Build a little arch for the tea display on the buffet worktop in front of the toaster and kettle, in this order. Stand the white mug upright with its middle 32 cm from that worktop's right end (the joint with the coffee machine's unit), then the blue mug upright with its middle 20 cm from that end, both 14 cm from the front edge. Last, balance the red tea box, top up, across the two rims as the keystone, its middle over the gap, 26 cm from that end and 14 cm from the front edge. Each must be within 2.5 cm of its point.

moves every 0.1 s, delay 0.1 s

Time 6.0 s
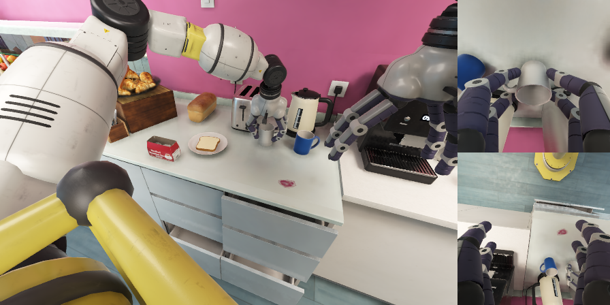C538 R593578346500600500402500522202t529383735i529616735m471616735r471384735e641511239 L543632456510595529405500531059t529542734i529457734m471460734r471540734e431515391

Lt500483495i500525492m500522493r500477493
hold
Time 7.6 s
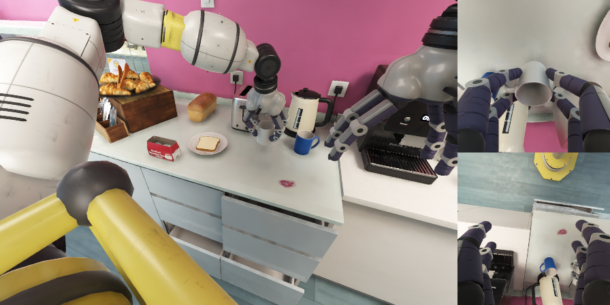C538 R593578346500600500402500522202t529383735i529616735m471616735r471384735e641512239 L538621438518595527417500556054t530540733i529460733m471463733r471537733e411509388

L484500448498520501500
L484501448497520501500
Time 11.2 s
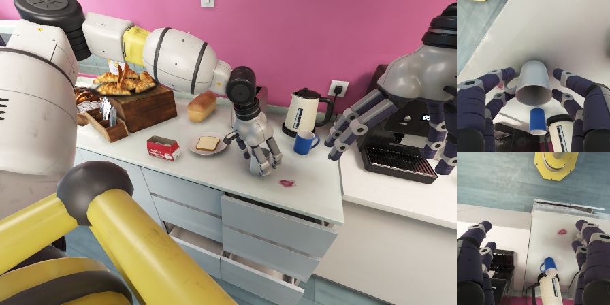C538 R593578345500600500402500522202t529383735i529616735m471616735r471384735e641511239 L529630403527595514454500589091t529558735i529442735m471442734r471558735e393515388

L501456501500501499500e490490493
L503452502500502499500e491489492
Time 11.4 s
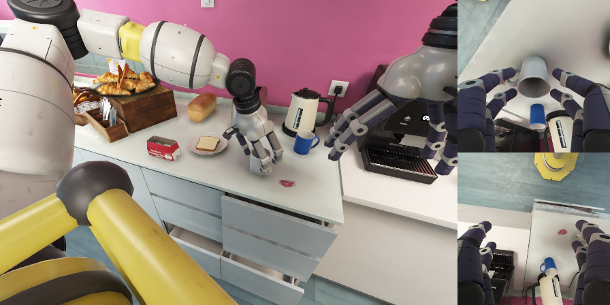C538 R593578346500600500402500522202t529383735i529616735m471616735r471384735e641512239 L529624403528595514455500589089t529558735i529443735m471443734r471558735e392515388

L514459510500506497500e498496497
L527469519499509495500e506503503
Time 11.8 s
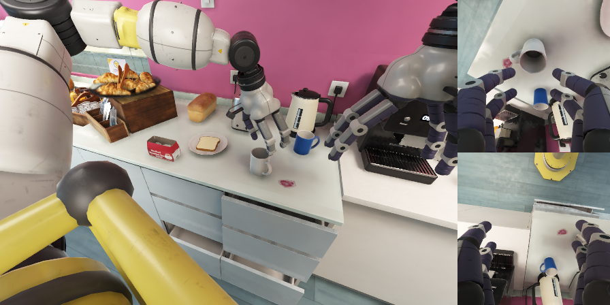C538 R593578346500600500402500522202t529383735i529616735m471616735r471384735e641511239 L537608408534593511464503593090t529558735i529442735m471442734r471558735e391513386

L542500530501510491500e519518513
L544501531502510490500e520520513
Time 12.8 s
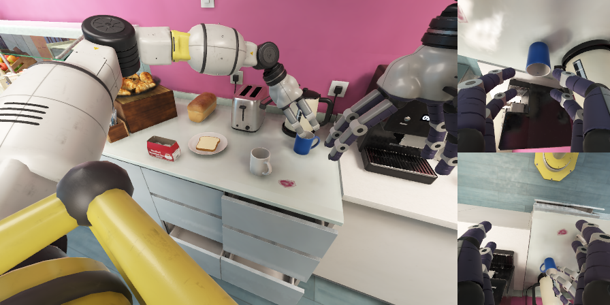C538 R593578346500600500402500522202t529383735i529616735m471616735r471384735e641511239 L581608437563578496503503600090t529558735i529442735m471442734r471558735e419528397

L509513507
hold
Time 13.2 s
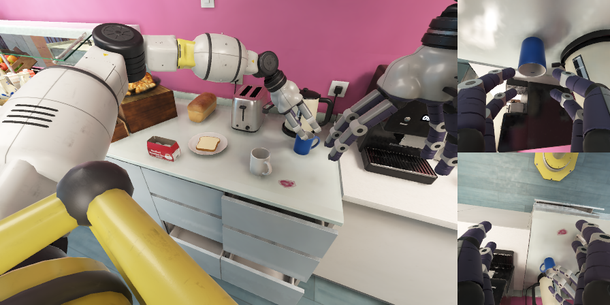C538 R593578346500600500402500522202t529383735i529616735m471616735r471384735e641512239 L585613440566575496505501600090t529558735i529442735m471442734r471558735e422532398

hold
hold
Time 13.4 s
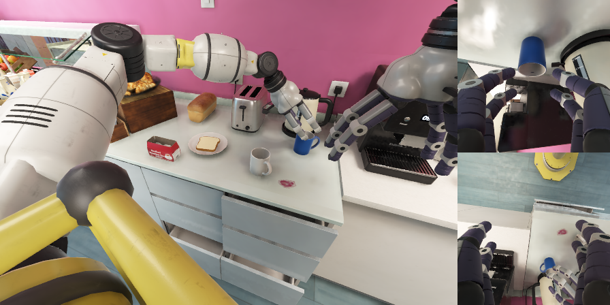C538 R593578345500600500402500522202t529383735i529616735m471616735r471384735e641512239 L585613440567574497505500600090t529558735i529442735m471442734r471558735e421532398

L500512499
L500524497
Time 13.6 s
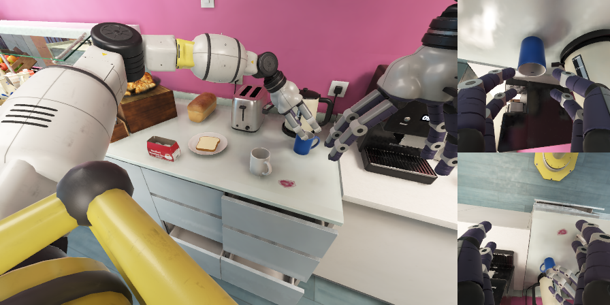C538 R593578346500600500402500522202t529383735i529616735m471616735r471384735e641512239 L585614440567574497505500600090t529558735i529442735m471442734r471558735e421532398

L500534498
L500535500t500494500i500506500m500506500r500494500e504508502
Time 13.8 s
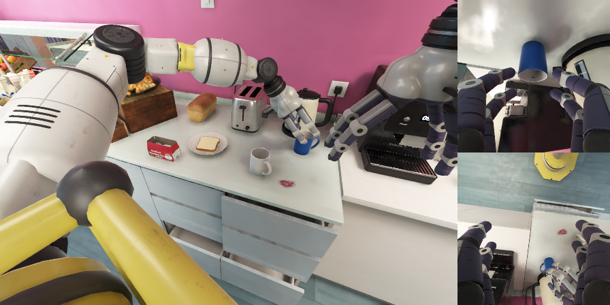C538 R593578346500600500402500522202t529383735i529616735m471616735r471384735e641512239 L585619439567575497505500600090t529558735i529442735m471442734r471558735e421533398

L499532499t500488500i500512500m500512500r500488500e506502500
L499525499t500488500i500512500m500512500r500488500e507497499
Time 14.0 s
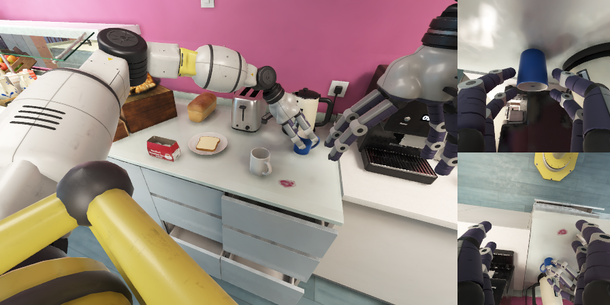C538 R593578346500600500402500522202t529383735i529616735m471616735r471384735e641511239 L585628439567574497505500600079t529552735i529447735m471447734r471553735e423535399

L500513500t500488500i500513500m500512500r500488500
L500505500t500498499i500503499m500503499r500497499
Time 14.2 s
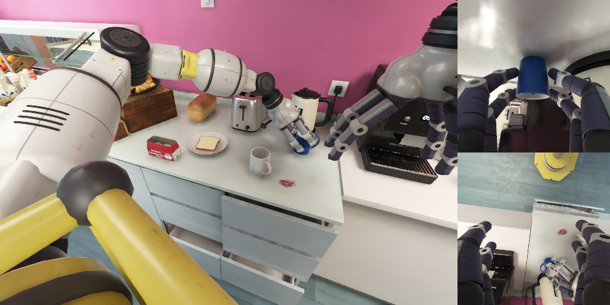C538 R593578346500600500402500522202t529383735i529616735m471616735r471384735e641512239 L585631439567574497505500600067t529546735i529453735m471453735r471547735e424535399

L499501500t500494498i500510497m500509498r500491498
Lt500487496i500520494m500518495r500482495
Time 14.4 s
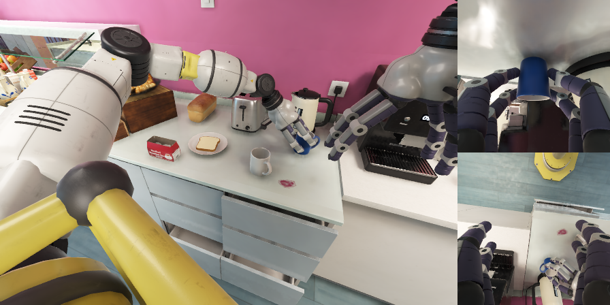C538 R593578346500600500402500522202t529383735i529616735m471616735r471384735e641512239 L585631439567574497505500600064t529545734i529455734m471456734r471544734e424535399

Lt500482495i500526493m500524493r500476493
hold
L500499500m500522494
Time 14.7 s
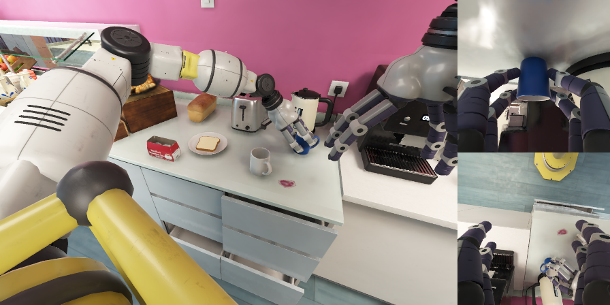C538 R593578346500600500402500522202t529383735i529616735m471616735r471384735e641512239 L585631439567574497505500600062t529544734i529456734m471458733r471542734e424534399

L499491499
L498481496500501500500
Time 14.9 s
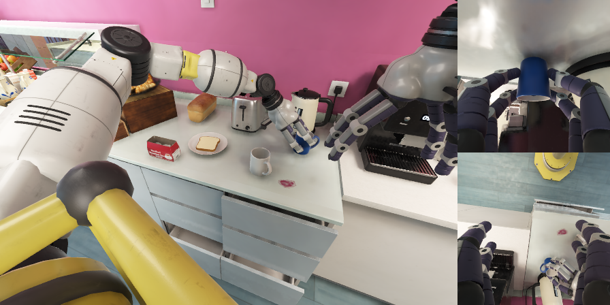C538 R593578346500600500402500522202t529383735i529616735m471616735r471384735e641512239 L585631439567575497505500600061t529543734i529457734m471458733r471542733e424534398

L491474486500503500500
L483475475500505500500
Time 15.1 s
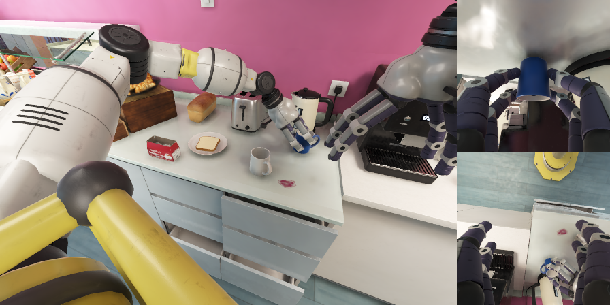C538 R593578345500600500402500522202t529383735i529616735m471616735r471384735e641512239 L584628438567574497505500600061t529543734i529457734m471458733r471542733e423532398

L476483464500506500500e468490496
L472492457500507500500
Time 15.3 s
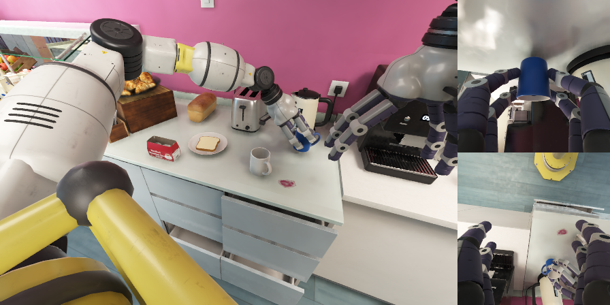C538 R593578346500600500402500522202t529383735i529616735m471616735r471384735e641512239 L581623434566575495508500600061t529543734i529457734m471458733r471542733e419529397

L470498453499508500500
L470499453499508500500
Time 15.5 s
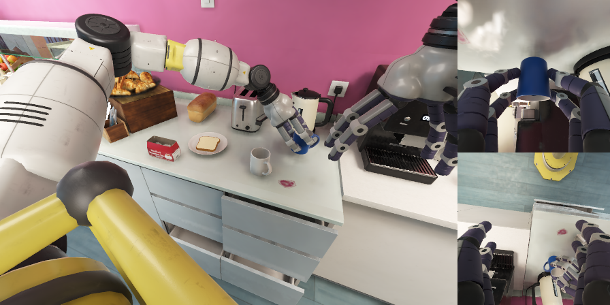C538 R593578345500600500402500522202t529383735i529616735m471616735r471384735e641512239 L574621423566575492513499599061t529543734i529457734m471458733r471542733e408526395

L470499453498508500500e466502496
L471500454498508500500e468504496
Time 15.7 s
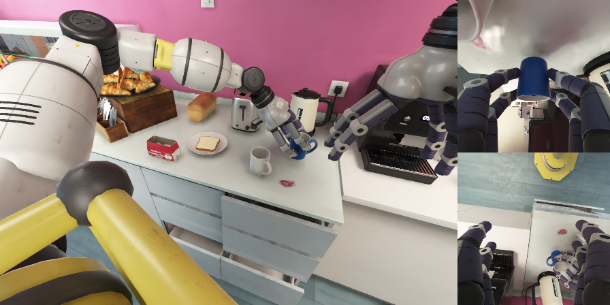C538 R593578345500600500402500522202t529383735i529616735m471616735r471384735e641512239 L569621415566574490517498599061t529543734i529457734m471458733r471542733e404525394

L472502457498508501500e471506497
L475504462499508501500
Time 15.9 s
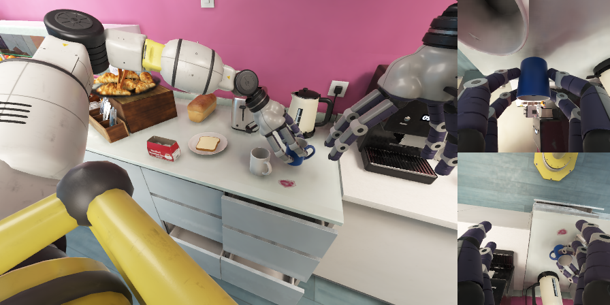C538 R593578346500600500402499522202t529383735i529616735m471616735r471384735e641512239 L563621405566574487521499598061t529543734i529457734m471458733r471542733e397525393

L481509471498507501500
L487513480498505501500e493506500
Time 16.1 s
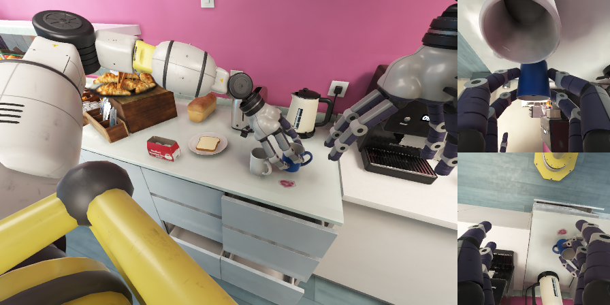C538 R593578346500600500402500522202t529383735i529616735m471616735r471384735e641512239 L558622397565574484526498597061t529543734i529457734m471458733r471542733e392525392

L494511491e499504501
Le501502501
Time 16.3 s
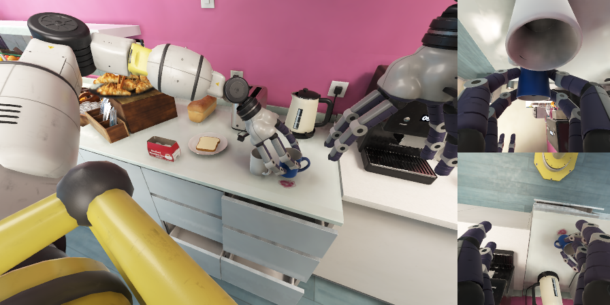C538 R593578345500600500402500522202t529383735i529616735m471616735r471384735e641512239 L555625392564574481529499596061t529543734i529457734m471458733r471542733e390526392

L500499500
hold
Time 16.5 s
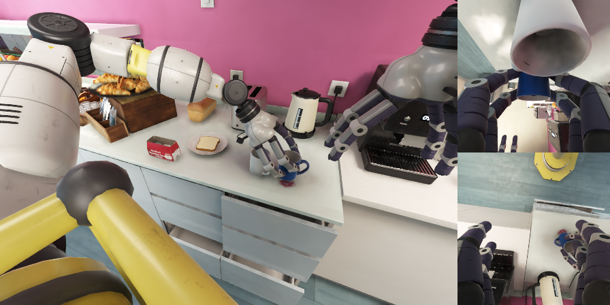C538 R593578346500600500402500522202t529383735i529616735m471616735r471384735e641512239 L554626392564574480530500596061t529543734i529457734m471458733r471542733e390527392

L500500500500501500500
L500504500
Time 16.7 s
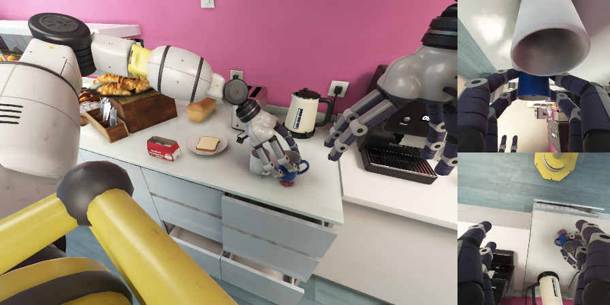C538 R593578346500600500402500522202t529383735i529616735m471616735r471384735e641512239 L554626392564574480530500595061t529543734i529457734m471458733r471542733e390527392

L500509500
L500511500
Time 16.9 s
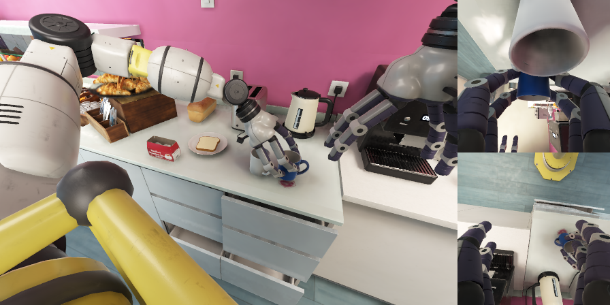C538 R593578346500600500402500522202t529383735i529616735m471616735r471384735e641512239 L554627392564574480531500595061t529543734i529457734m471458733r471542733e390527392

L500509500
L499507500
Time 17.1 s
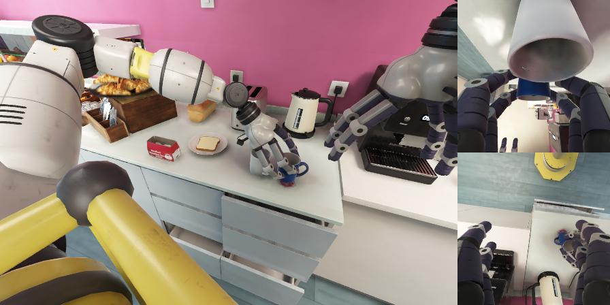C538 R593578345500600500402500522202t529383735i529616735m471616735r471384735e641512239 L555629392564574480531500595061t529543734i529457734m471458733r471542733e391528393

L499506499t500487497i500518495m500516496r500483496
L500504500t500496499i500506499m500506499r500494499
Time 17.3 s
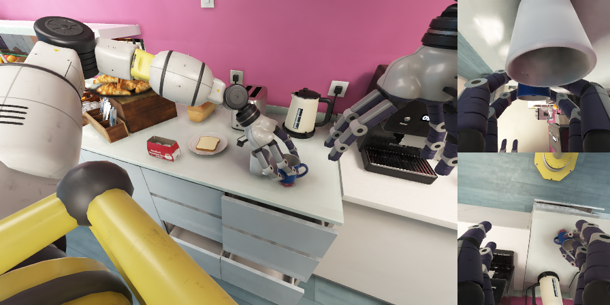C538 R593578346500600500402500522202t529383735i529616735m471616735r471384735e641512239 L555631392564574480531500595061t529543734i529457734m471458733r471542733e391529393

L500501500t500501500i500499500m500499500r500501500
Lt500503500i500497500m500497500r500503500
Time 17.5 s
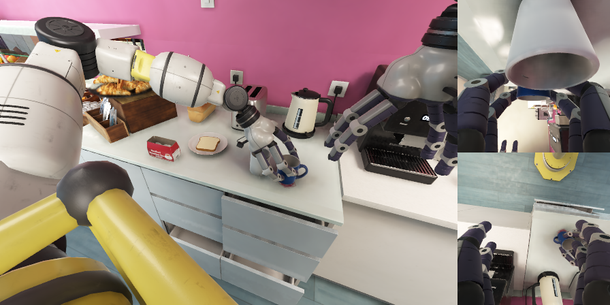C538 R593578346500600500402500522202t529383735i529616735m471616735r471384735e641512239 L555631392564574480531500595063t529544734i529456734m471457734r471543734e391529393

Lt500505500i500495500m500495500r500505500
Lt500514500i500487500m500486500r500514500
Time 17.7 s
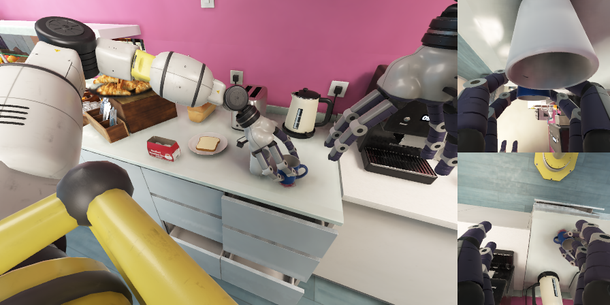C538 R593578346500600500402500522202t529383735i529616735m471616735r471384735e641512239 L555631392564574480531500595065t529545734i529455734m471456734r471544734e391529393

Lt500512501m500487501
Lt500507501i500492501m500491501
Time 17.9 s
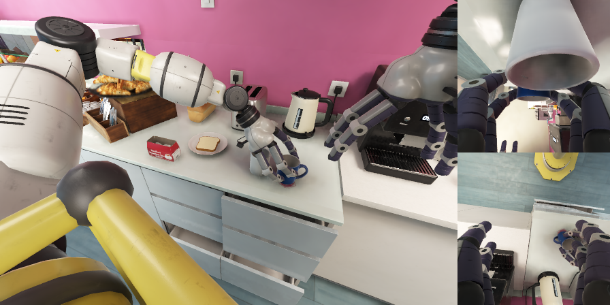C538 R593578346500600500402500522202t529383735i529616735m471616735r471384735e641512239 L554632391564574480531500595075t529551734i529450734m471451734r471549734e391529393

Lr500503501
hold
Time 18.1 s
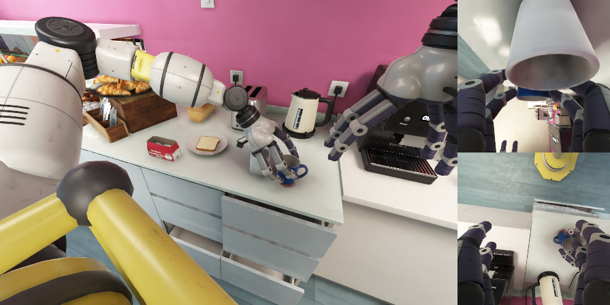C538 R593578346500600500402500522202t529383735i529616735m471616735r471384735e641512239 L554632392564574480531500595091t529558735i529442735m471442735r471558734e391529393

hold
hold
L500484500t500502500i500499500m500498500r500501500
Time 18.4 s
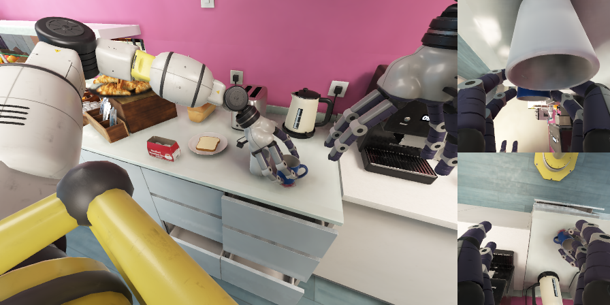C538 R593578346500600500402500522202t529383735i529616735m471616735r471384735e641512239 L554632392564574480531500595091t529558735i529442735m471442735r471558735e391529393

L500467500
L498451501
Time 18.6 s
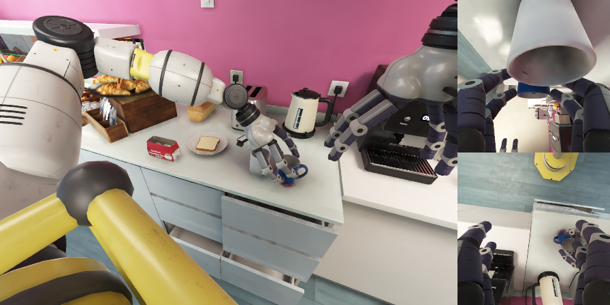C538 R593578345500600500402500522202t529383735i529616735m471616735r471384735e641512239 L554626391564574480530500595092t529559735i529441735m471441735r471559735e390526392

L494448502501500502500r500501500e490483490
L480455506501500504500e481486488
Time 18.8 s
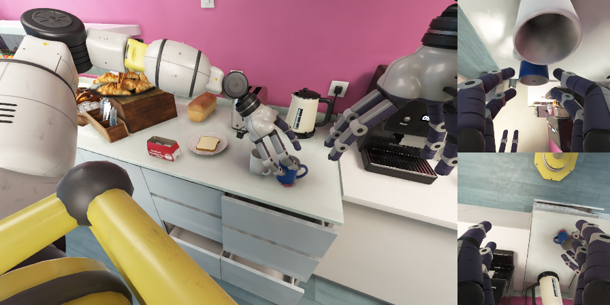C538 R593578346500600500402500522202t529383735i529616735m471616735r471384735e641512239 L554617392564574480530500595093t529560735i529441735m471441735r471559735e388524391

L463469511502501506500
L451483514502501507500
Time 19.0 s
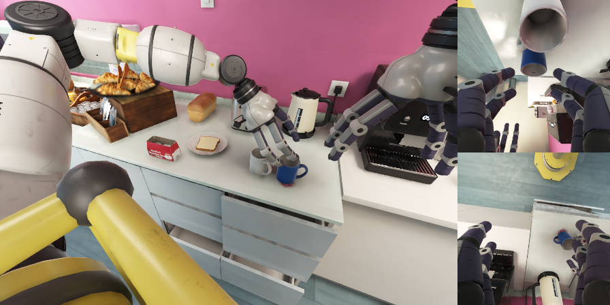C538 R593578346500600500402500522202t529383735i529616735m471616735r471384735e641512239 L546608394561577482530499595093t529560735i529441735m471441735r471559735e381520387

L447493516502501508500
L445499517502501509500e468506489
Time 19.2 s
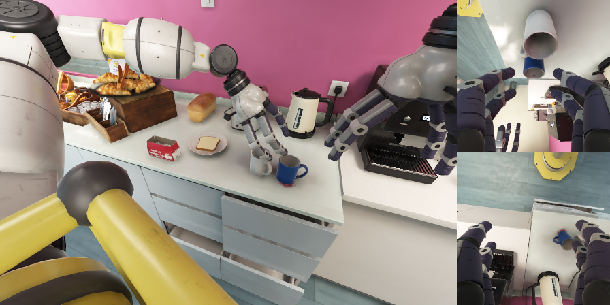C538 R593578346500600500402500522202t529383735i529616735m471616735r471384735e641512239 L535606397557580483530499595093t529560735i529441735m471440735r471559735e374520384

L445500517502501509500e469509490
L445500516502501509500e472508489
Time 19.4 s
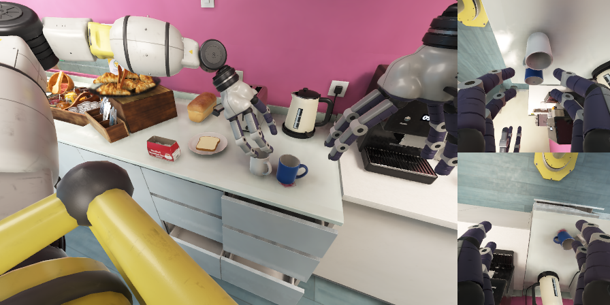C538 R593578346500600500402500522202t529383735i529616735m471616735r471384735e641512239 L527606400554583484531499595093t529560735i529441735m471440735r471559735e370521383

L445500517503501510500e474507489
L445501517503501510500
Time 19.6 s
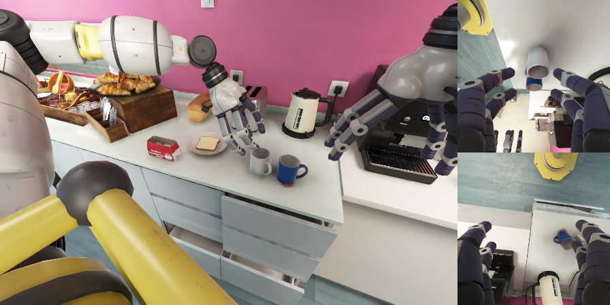C538 R593578345500600500402500522202t529383735i529616735m471616735r471384735e642511239 L515606403550585485531499595093t529560735i529441735m471440735r471559735e363524380

L445500517503501510500
L445500516503501510500
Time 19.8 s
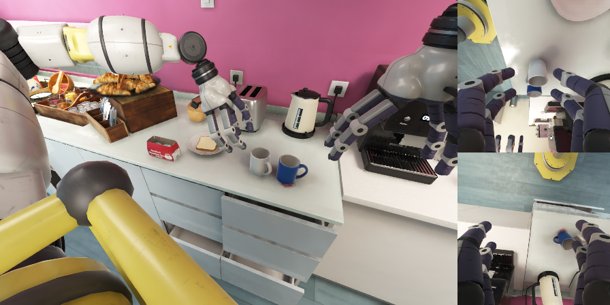C538 R593578346500600500402500522202t529383735i529616735m471616735r471384735e641512239 L500606407544589487532498595093t529560735i529441735m471440735r471559735e353528376

L446500516503501510500
L446500517502501511500e483512492
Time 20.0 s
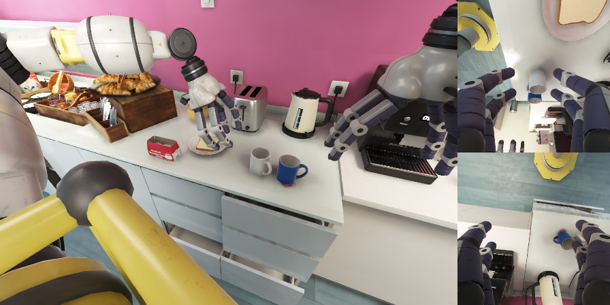C538 R593578346500600500402500522202t529383735i529616735m471616735r471384735e641512239 L489606411539591489532498595093t529560735i529441735m471440735r471559735e348532374

L446501517502501511500
L445501517503501511500
